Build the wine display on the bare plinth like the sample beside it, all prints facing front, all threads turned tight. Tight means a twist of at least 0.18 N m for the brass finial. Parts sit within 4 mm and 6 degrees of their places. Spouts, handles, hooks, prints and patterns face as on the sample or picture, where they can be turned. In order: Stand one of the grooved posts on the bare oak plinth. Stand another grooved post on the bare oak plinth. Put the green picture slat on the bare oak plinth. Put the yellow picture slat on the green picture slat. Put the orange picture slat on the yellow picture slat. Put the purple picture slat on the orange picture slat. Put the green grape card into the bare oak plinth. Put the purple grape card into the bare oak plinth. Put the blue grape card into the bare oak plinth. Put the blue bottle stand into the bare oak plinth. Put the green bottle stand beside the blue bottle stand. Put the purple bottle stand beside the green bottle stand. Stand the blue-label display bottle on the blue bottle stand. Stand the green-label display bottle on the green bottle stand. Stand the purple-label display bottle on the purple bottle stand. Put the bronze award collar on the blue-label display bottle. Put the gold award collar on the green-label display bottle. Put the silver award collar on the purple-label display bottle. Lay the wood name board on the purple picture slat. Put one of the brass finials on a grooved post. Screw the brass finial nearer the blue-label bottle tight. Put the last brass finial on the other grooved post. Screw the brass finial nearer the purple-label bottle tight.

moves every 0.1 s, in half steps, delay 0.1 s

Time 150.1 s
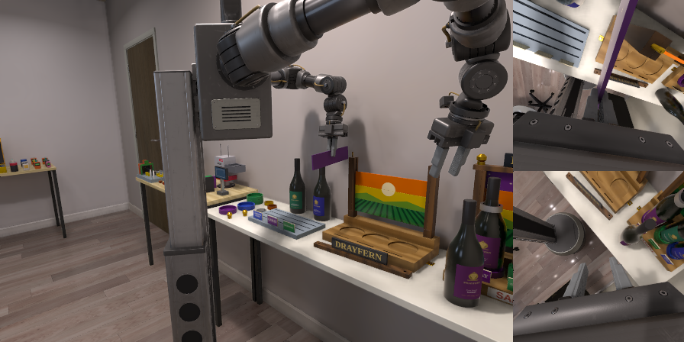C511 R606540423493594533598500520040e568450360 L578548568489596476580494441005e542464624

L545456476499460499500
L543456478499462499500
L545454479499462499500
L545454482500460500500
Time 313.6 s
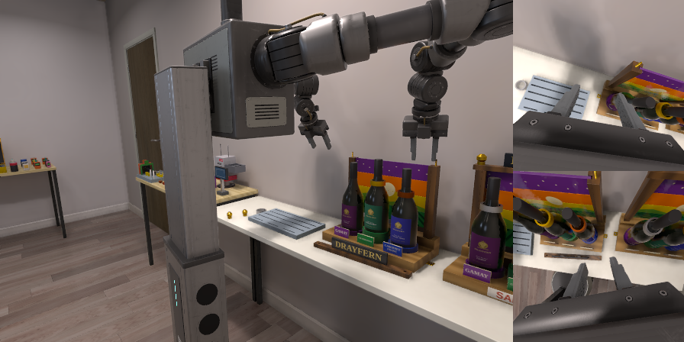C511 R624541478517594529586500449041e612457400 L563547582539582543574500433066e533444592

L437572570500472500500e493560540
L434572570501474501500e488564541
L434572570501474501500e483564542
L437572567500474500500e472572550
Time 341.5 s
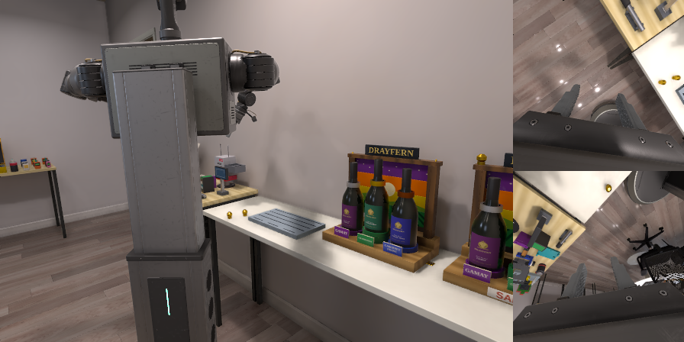C511 R457532662450587493514500401044e510463606 L367561628504594534599500488066e312468588

B530501514
R501494493 L501496493 B521501509
B511501504
hold
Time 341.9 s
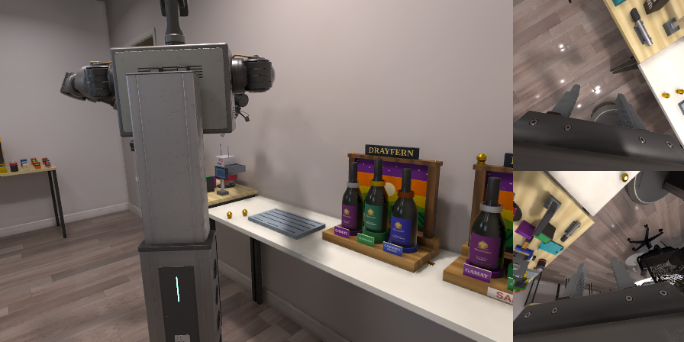C511 R451532672451587491517500401044e506463618 L362561635503594534600500492066e309468593

hold
hold
hold
hold
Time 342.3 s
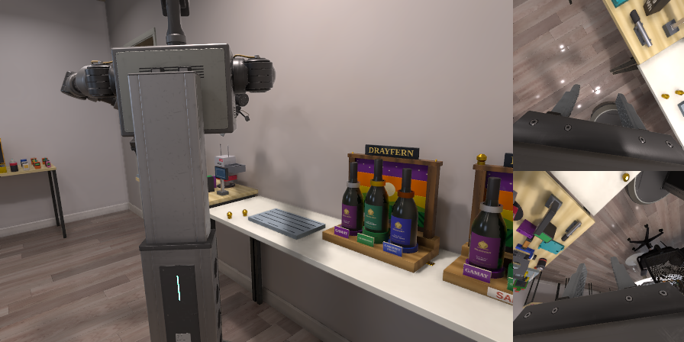C511 R452532671451587492517500401044e507463617 L363561634503594534600500492066e309468593

hold
hold
hold
L501498499
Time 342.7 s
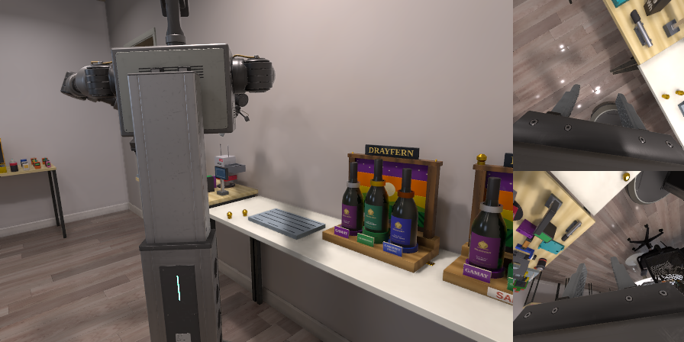C511 R451532672451587492517500401044e506463618 L363561634503594534600500492066e309468593

hold
R500504500 B500500500
R501520493500506497500
R505538483501514493500
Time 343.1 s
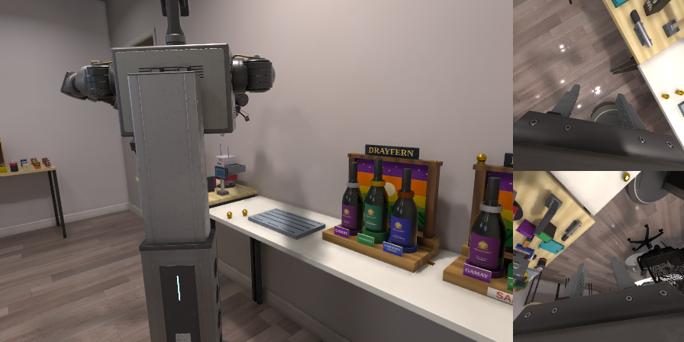C511 R451533671451587492517500401044e508465618 L363561634503594534600500492066e309467593

R509562470501524487500
R513580460501530484500
R513590457501534484500
R512592456498534484500
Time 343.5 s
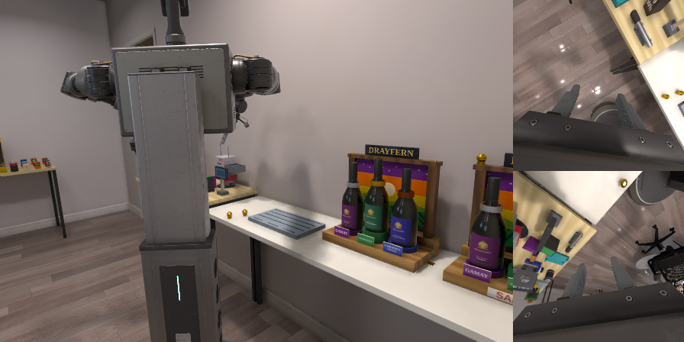C511 R453547665459591500499500400044e520476616 L363561634503594534600500492066e309467593

R510596454498534484500
R510594454497534483500
R512592456497534483500e500550492
R511592453495534485500
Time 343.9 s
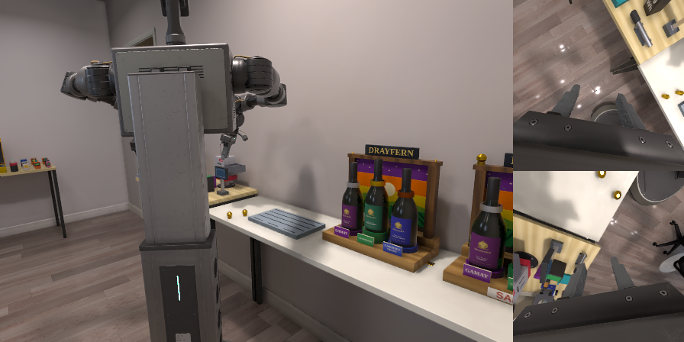C511 R456569655472596508471500404044e523488614 L363561634503594534600500492066e309467593

R513594452494534483500
R513594452493534485500
R513594452493534485500
R510592452490534485500
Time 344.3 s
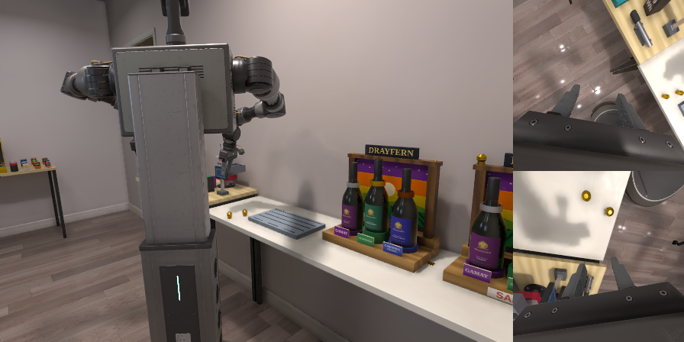C511 R458588644485599509448500414044e519501612 L363561634503594534600500492066e309467593

R510590452490534485500
R511592450490534488500
R513594452490534488500e467554480
R510588457491530489500
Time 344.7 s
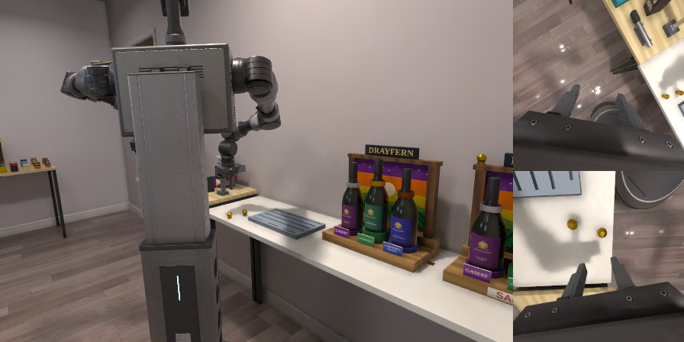C511 R460605636495600504431499427044e512513608 L363561634503594534600500492066e309468593

R505572472493520493500
R504556484496510496500
R501530496
hold
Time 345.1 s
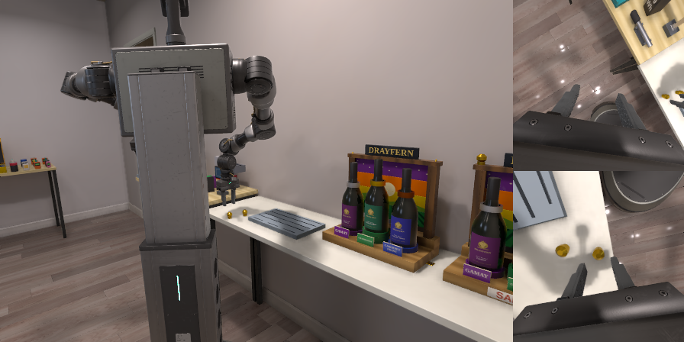C511 R461619630500600499422500437044e507520605 L363561634503594534600500492066e309468593

hold
hold
hold
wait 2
R500514500
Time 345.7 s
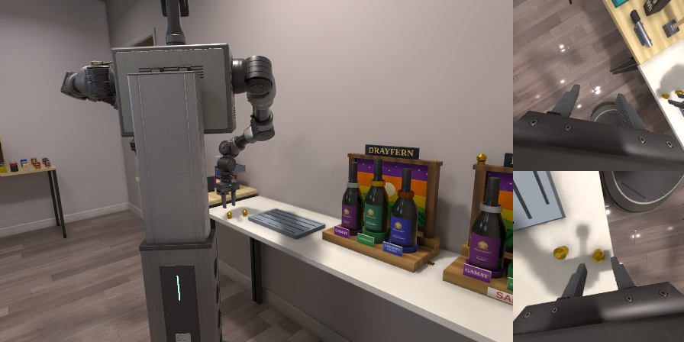C511 R461620630500600500423500437044e507520605 L363561634503594534600500492066e309468593

R499530501
R499546501
R499552501501500501500
R500544500
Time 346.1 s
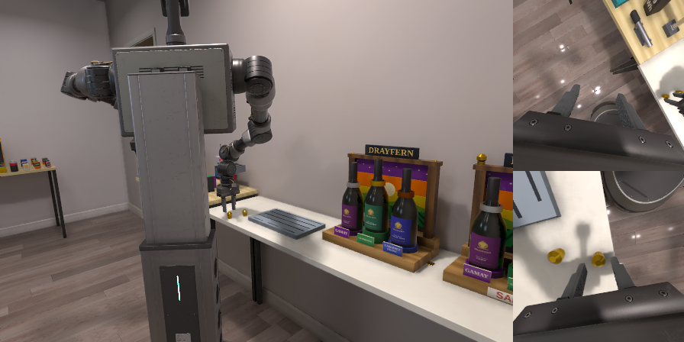C511 R461628631500600500423500437044e502524602 L363561634503594534600500492066e309468593

R500532500
R501516501
hold
hold
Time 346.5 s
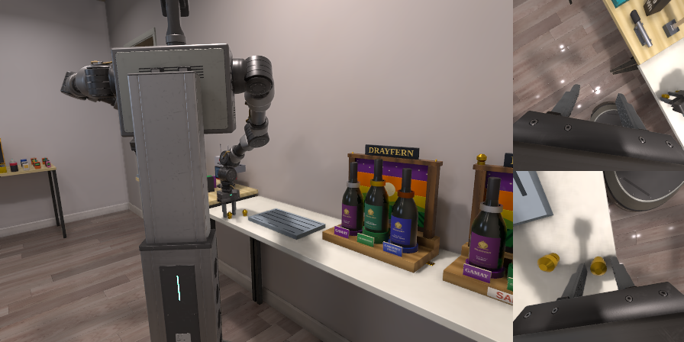C511 R461632631500600500423500437044e500526600 L363561634503594534600500492066e309468593

R500500500500500500495
hold
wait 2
R500500500500500500495
hold
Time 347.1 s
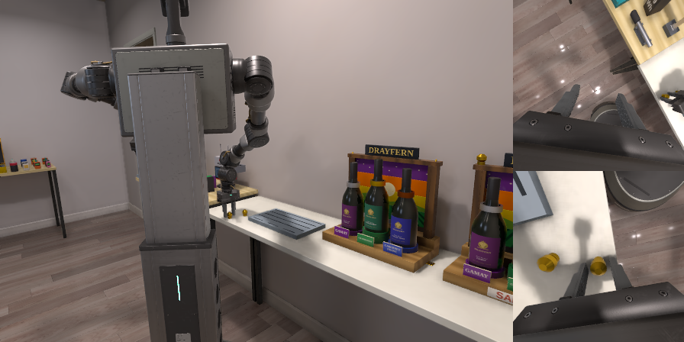C511 R461632631500600500423500437034e500526600 L363561634503594534600500492066e309468593

R500500500500500500495
hold
R501498499500500500495
hold
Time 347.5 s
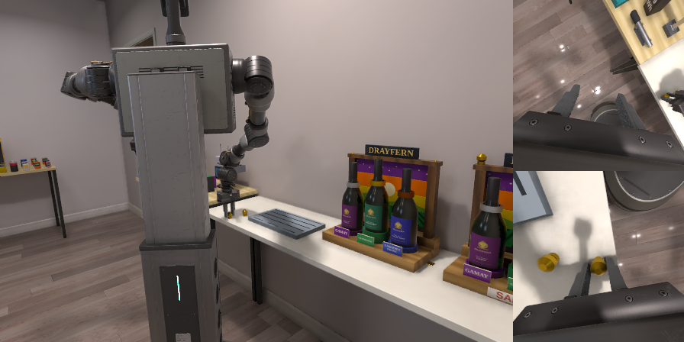C511 R461632631500600500423500437026e500526600 L363561634503594534600500492066e309468593

R500500500500500500495
R500500500
R500494500
R501472499
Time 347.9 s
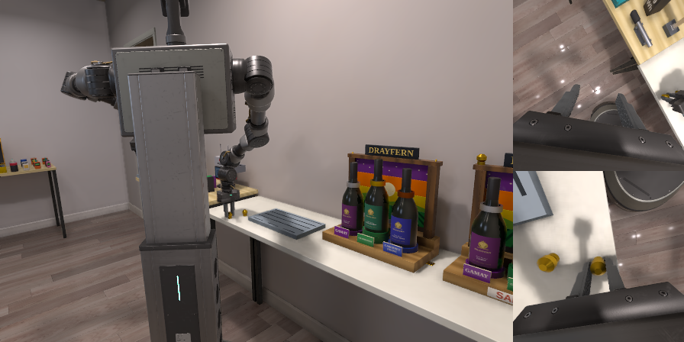C511 R461632631500600500423500437026e500526601 L363561634503594534600500492066e309468593

R506446497
R525430485e568464521
R547428473e590462516
R570438458e605468503
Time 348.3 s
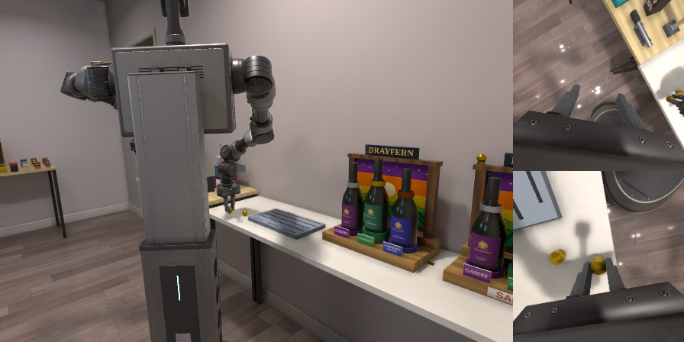C511 R464621629500600501423500437026e513520604 L363561635503594534600500492066e309468593

R582446451
R589450447
R589450447
R589450447
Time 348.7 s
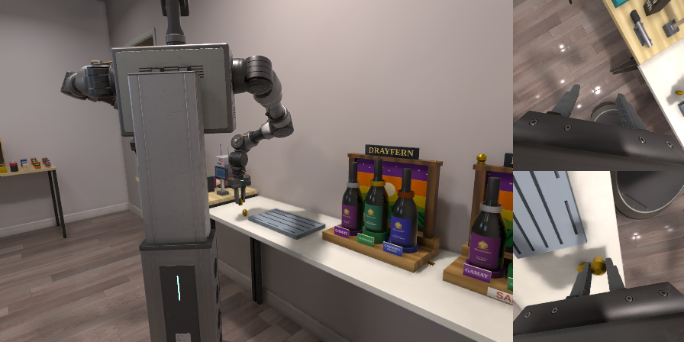C511 R481610619500600501423500437026e536514600 L363561634503594534600500492066e309467593

R589450447
R589450447e595458466
R588452448e588440471
R588450448e584440464
